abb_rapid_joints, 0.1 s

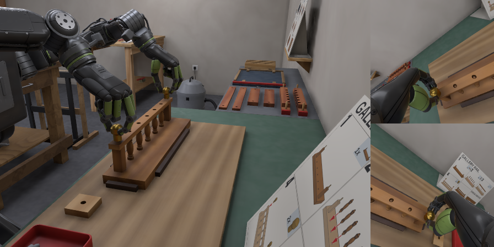R joints 129 37 -115 103 -96 73 -103, 528 -161 1005, 0 1 -100, 98 -21 0, 18, tips 15 30 124, 24 63 125, 5 63 124, -10 40 60, -21 40 54. L joints 112 41 -94 95 77 -77 55, 566 177 1005, 0 0 -100, -100 0 0, 19, tips 15 -30 124, 24 -64 125, 6 -64 124, -10 -40 60, -21 -40 54. Torso joints 300. Base. Camera 763 -737 1243, -14 92 -36, 99 15 0
T_ROB_R: MoveAbsJ [129.0,36.7,-114.6,103.0,-96.3,73.2,-102.6], vmax, fine, tool0;
T_ROB_R: g_MoveTo 18.1;
T_ROB_R: Set_thumb [14.6,30.0,123.7];
T_ROB_R: Set_index [23.8,63.3,124.8];
T_ROB_R: Set_middle [5.3,62.9,124.4];
T_ROB_R: Set_ring [-9.6,40.2,60.3];
T_ROB_R: Set_little [-20.9,40.1,54.3];
T_ROB_L: MoveAbsJ [111.7,41.3,-94.1,94.6,76.7,-77.0,55.3], vmax, fine, tool0;
T_ROB_L: g_MoveTo 18.9;
T_ROB_L: Set_thumb [15.3,-30.0,124.1];
T_ROB_L: Set_index [23.6,-64.1,124.9];
T_ROB_L: Set_middle [6.1,-63.7,124.3];
T_ROB_L: Set_ring [-9.6,-40.3,59.6];
T_ROB_L: Set_little [-21.1,-40.0,53.9];
Set_torso [299.6];
Set_base [0.0,0.0,0.0];

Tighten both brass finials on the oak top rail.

T_ROB_R: MoveAbsJ [129.8,27.5,-117.2,97.1,-92.9,85.6,-80.6], vmax, fine, tool0;
T_ROB_R: g_MoveTo 4.3;
T_ROB_R: Set_thumb [16.1,43.0,120.3];
T_ROB_R: Set_index [22.7,57.3,123.3];
T_ROB_R: Set_middle [6.4,58.0,122.9];
T_ROB_R: Set_ring [-9.6,40.7,57.6];
T_ROB_R: Set_little [-20.8,40.0,52.3];
T_ROB_L: MoveAbsJ [108.1,44.9,-89.9,90.5,88.3,-68.4,24.0], vmax, fine, tool0;
T_ROB_L: g_MoveTo 4.2;
T_ROB_L: Set_thumb [15.8,-51.0,117.1];
T_ROB_L: Set_index [22.6,-53.6,121.9];
T_ROB_L: Set_middle [6.0,-55.7,121.3];
T_ROB_L: Set_ring [-9.7,-40.9,57.8];
T_ROB_L: Set_little [-21.1,-41.0,51.9];
Set_base [0.0,0.1,0.0];
